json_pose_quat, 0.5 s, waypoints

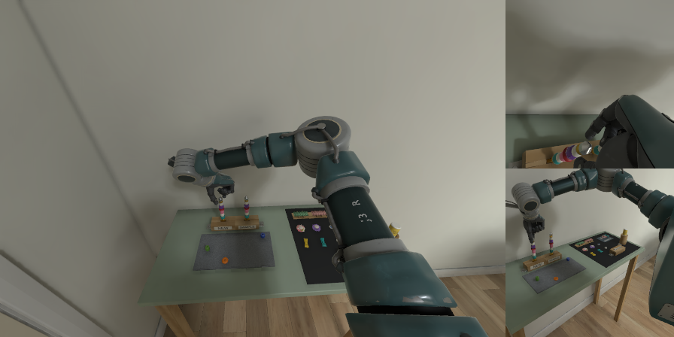R 617 -103 153, -1 -1 -100, 57 -82 0, 14, tips 15 26 125, 15 68 125, 7 43 74, -10 40 65, -22 39 60. Base. Camera 138 -36 572, 79 -32 -53, -38 -93 0
{"arm": {"position": [0.617, -0.103, 0.153], "rotation": [0.003, 0.954, 0.300, -0.004], "gripper": 0.014, "thumb": [0.015, 0.026, 0.125], "index": [0.015, 0.068, 0.125], "middle": [0.007, 0.043, 0.074], "ring": [-0.010, 0.040, 0.065], "little": [-0.022, 0.039, 0.060]}, "base": [0.000, 0.000, 0.000]}

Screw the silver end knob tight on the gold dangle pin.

{"arm": {"position": [0.616, -0.105, 0.153], "rotation": [0.001, 0.723, 0.691, -0.006], "gripper": 0.015, "index": [0.015, 0.067, 0.126], "middle": [0.007, 0.044, 0.073], "ring": [-0.010, 0.040, 0.066], "little": [-0.021, 0.039, 0.060]}}
